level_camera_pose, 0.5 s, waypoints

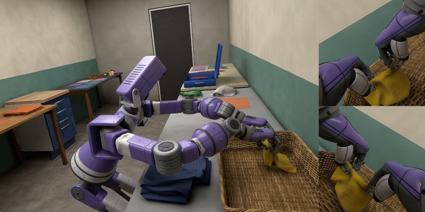R 416 500 866, 44 90 3, 90 -44 4, 1, tips 17 43 122, 21 59 125, 4 60 125, -13 55 121. L 433 498 948, 39 90 -21, -80 44 41, 0, tips 15 -43 122, 21 -59 125, 4 -58 125, -13 -55 121. Base. Camera 608, -3 28 96, 99 12 0
R604625466544590503590456504001t500500500i500500500m500500500r500500500 L608625487539590479420544541000t500500500i500500500m500500500r500500500 B500500500

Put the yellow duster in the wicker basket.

R597633468537593505593463503000t500510496i499491497m500497498 L602632488533592481417538542000t502491497i500508498m500504498r500499500
